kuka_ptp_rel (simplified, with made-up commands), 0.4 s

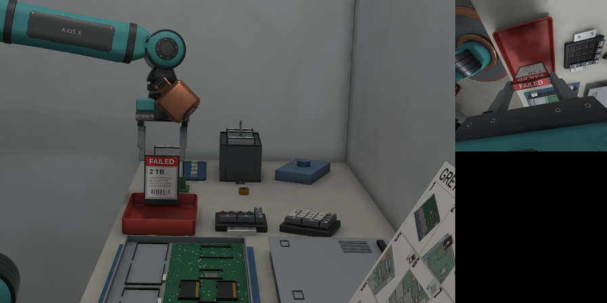R joints 3 -20 120 -11 82 101, 440 -60 143, -4 -18 -98, 98 -20 0, 73. Camera 227 -1626 501, 22 95 -21, 98 -22 2

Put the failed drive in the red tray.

PTP_REL {A1 -1.49, A2 0.84, A3 3.57, A4 -3.60, A5 -3.12, A6 3.45}
GRIP(63.4)
